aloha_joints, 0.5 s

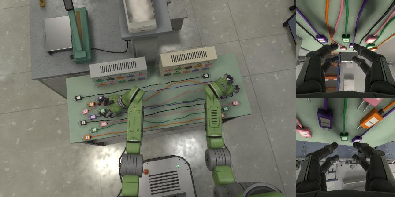R joints 7 -8 54 60 -11 -98 0, 569 -424 908, 26 -69 -68, 94 35 0, 36, tips 18 -26 147, 18 26 147, -18 26 147, -18 -26 147. L joints -11 0 59 40 -1 -130 47, 549 287 906, 2 73 -68, -100 3 0, 36, tips 18 26 147, 18 -26 147, -18 -26 147, -18 26 147. Torso joints 702. Base. Camera 280 91 2014, 25 -4 -97, -17 -99 0
[-0.201, 0.005, 1.024, 0.705, -0.015, -2.270, 0.814, 0.28, 0.018, 0.026, 0.147, 0.018, -0.026, 0.147, -0.018, -0.026, 0.147, -0.018, 0.026, 0.147, 0.125, -0.140, 0.943, 1.045, -0.193, -1.715, -0.005, 0.28, 0.018, -0.026, 0.147, 0.018, 0.026, 0.147, -0.018, 0.026, 0.147, -0.018, -0.026, 0.147, 0.702, 0.000, 0.000, 0.000]

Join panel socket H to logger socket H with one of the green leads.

[-0.184, 0.022, 0.963, 0.680, -0.052, -2.194, 0.827, 0.28, 0.018, 0.026, 0.146, 0.018, -0.026, 0.147, -0.018, -0.026, 0.147, -0.018, 0.026, 0.147, 0.150, -0.124, 0.884, 1.011, -0.235, -1.617, -0.014, 0.29, 0.018, -0.026, 0.147, 0.018, 0.026, 0.147, -0.018, 0.026, 0.147, -0.018, -0.026, 0.147, 0.702, 0.000, 0.000, 0.000]
